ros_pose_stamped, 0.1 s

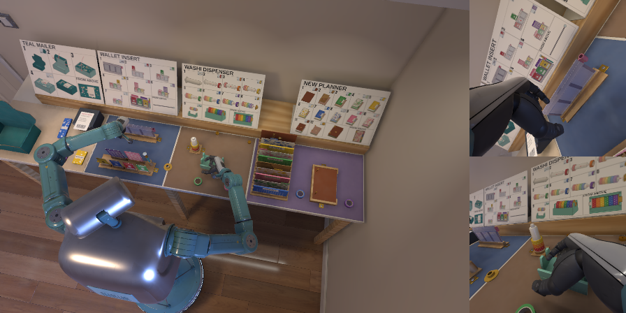R 523 -195 68, -2 80 -60, 100 2 0, 33, tips 15 14 124, 15 80 125, 6 44 74. L 595 244 166, -1 34 -94, -100 -1 0, 34, tips 15 -13 125, 15 -80 126, 6 -44 74. Base. Camera -84 -464 1482, 44 8 -90, 18 -98 0
right_pose: {position: {x: 0.5234, y: -0.1947, z: 0.0680}, orientation: {x: -0.626, y: -0.639, z: -0.312, w: 0.321}}
right_gripper: {position: 0.0330}
right_thumb: {thumb_x: 0.0153, thumb_y: 0.0137, thumb_z: 0.1241}
right_index: {index_x: 0.0152, index_y: 0.0798, index_z: 0.1253}
right_middle: {middle_x: 0.0064, middle_y: 0.0435, middle_z: 0.0742}
left_pose: {position: {x: 0.5952, y: 0.2438, z: 0.1658}, orientation: {x: -0.698, y: 0.695, z: 0.125, w: 0.121}}
left_gripper: {position: 0.0339}
left_thumb: {thumb_x: 0.0155, thumb_y: -0.0132, thumb_z: 0.1246}
left_index: {index_x: 0.0150, index_y: -0.0805, index_z: 0.1255}
left_middle: {middle_x: 0.0064, middle_y: -0.0436, middle_z: 0.0739}
base: {forward: 0.0000, left: 0.0000, turn_left: 0.000}

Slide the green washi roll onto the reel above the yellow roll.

right_pose: {position: {x: 0.4820, y: -0.2084, z: 0.0563}, orientation: {x: -0.609, y: -0.649, z: -0.310, w: 0.335}}
right_gripper: {position: 0.0331}
right_thumb: {thumb_x: 0.0155, thumb_y: 0.0137, thumb_z: 0.1241}
right_index: {index_x: 0.0152, index_y: 0.0800, index_z: 0.1253}
right_middle: {middle_x: 0.0064, middle_y: 0.0435, middle_z: 0.0743}
left_thumb: {thumb_x: 0.0156, thumb_y: -0.0133, thumb_z: 0.1246}
left_index: {index_x: 0.0151, index_y: -0.0804, index_z: 0.1255}
left_middle: {middle_x: 0.0064, middle_y: -0.0432, middle_z: 0.0735}
base: {forward: 0.0001, left: -0.0003, turn_left: 0.000}
